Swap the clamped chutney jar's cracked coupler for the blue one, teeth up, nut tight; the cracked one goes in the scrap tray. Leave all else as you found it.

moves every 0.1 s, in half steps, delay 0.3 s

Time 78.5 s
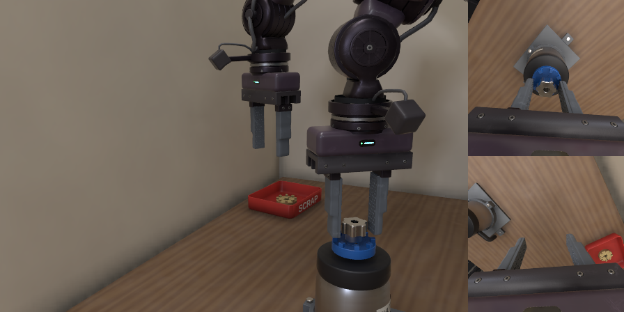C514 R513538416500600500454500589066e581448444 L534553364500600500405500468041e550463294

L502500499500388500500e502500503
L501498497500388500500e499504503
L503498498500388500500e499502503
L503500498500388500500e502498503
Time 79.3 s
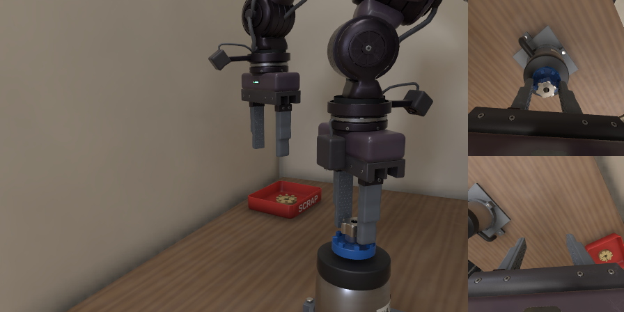C514 R513538416500600500454500589066e581448444 L534553364500600500548500412041e550462294

L503500498500388500500e500502504
L503498498500388500500e500502504
L503498498500388500500e500502504
L503498498500386500500e502498503
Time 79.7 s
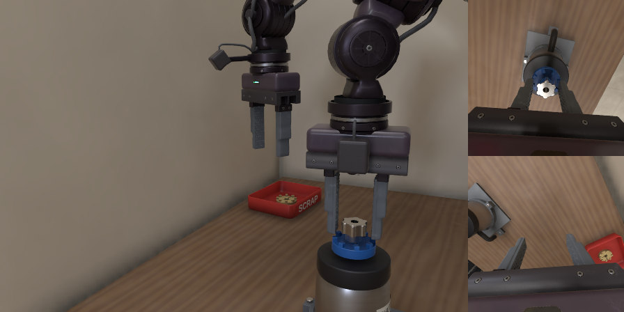C514 R513538416500600500454500589066e581448444 L534553364500600500598500480041e550462294

L502498499500412500460
L502500499500460500500
hold
hold
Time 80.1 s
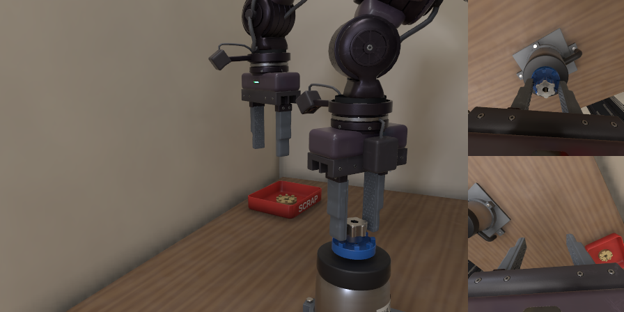C514 R513538416500600500454500589066e581448444 L534553364500600500583501556041e550462294

L503498498
hold
L503498498502526499500e507488503
L503498498502572499500
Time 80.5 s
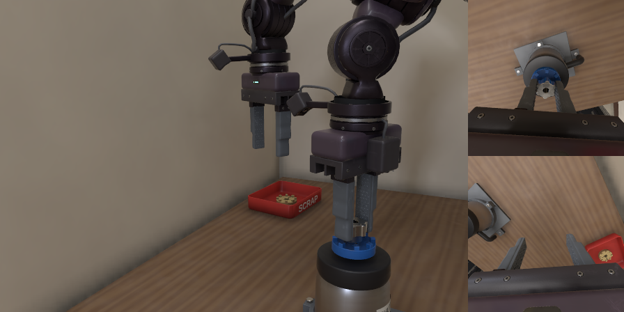C514 R513538416500600500454500589066e581448444 L534553364500600499581501559028e550463294

L503498498502604499500
L503498498500612500500e518470510
L503498498500612500500
L503498498500612500500
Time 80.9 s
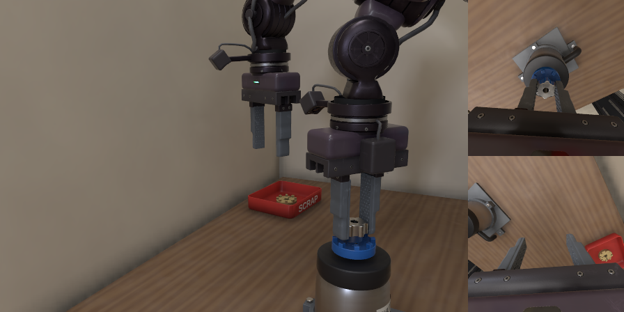C514 R513538416500600500454500589066e581448444 L534553364500600500599500515028e552459295

L503498498500612500500e524470516
L503498498500612500500
L503498498500612500500e511490510
L503498498500612500500e500502504
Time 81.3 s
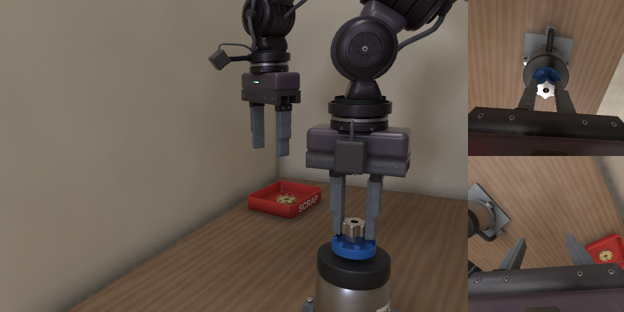C514 R513538416500600500454500589066e581448444 L534553364500600500575500434028e557452297

L503498498500612500500e499502503
L502498499500614500500e499504503
L502498499500614500500e498504504
L502498499500612500500e498504504
